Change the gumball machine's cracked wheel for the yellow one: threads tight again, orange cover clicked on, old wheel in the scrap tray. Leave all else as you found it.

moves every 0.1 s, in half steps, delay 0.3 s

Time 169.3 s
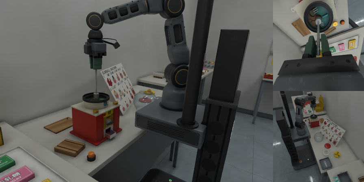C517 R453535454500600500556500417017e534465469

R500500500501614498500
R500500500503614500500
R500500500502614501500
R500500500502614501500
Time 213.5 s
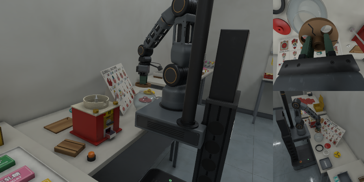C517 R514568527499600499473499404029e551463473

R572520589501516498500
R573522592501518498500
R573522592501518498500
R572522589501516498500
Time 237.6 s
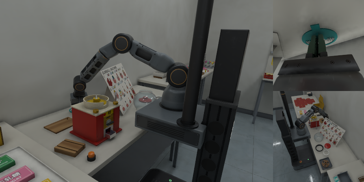C517 R412611514483593533411500455005e482508485

R500456500
R500472500
hold
hold
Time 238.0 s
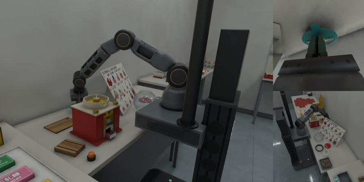C517 R412604514483593533411499455005e484504485

hold
R501476498500498500500
R502448497500494500500
R508416486500488500500
R517402475501486498500
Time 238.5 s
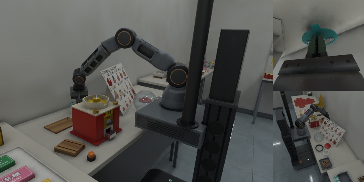C517 R412601514483593533411500455005e485502485

R528398461500484500500
R538406448500482500500
R546416437500482500500
R551426428501482498500
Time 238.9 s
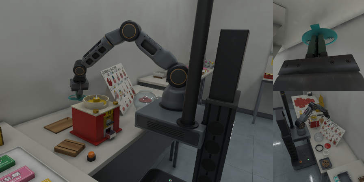C517 R414586511481593532414500449005e492492483

R556436422500482497500
R561446418498484499500
R564454415498484499500
R564462411500482500500
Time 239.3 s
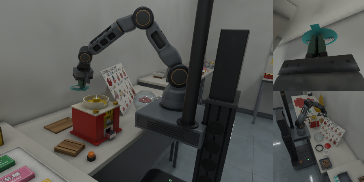C517 R423568498476592530422500438005e507477476

R567470408500482500500
R567478408498482499500
R568488406498482499500
R567496408500484500500
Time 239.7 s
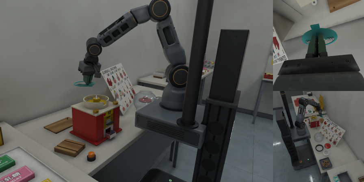C517 R436558480473593526430500428005e523469471

R564510415501486498500
R556522425500488497500
R535532451
R517534478
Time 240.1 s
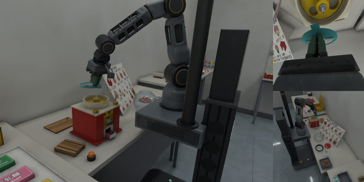C517 R450555461469592523440500420005e536465468

R505524494
hold
hold
hold
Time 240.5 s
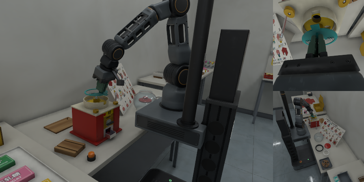C517 R459560450469593521444500417005e537465466

R500512500
R500522500
R498524499
R500520500
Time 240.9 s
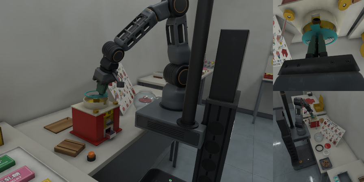C517 R459561450469593521444500417005e537465466

R500520500
R500524500
R500526500
R500522500
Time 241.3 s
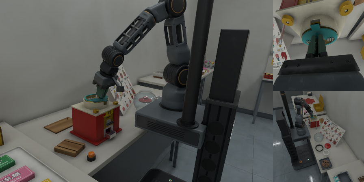C517 R458566450469593521444500417005e534466465

R502514501
hold
hold
R500502500500500500510
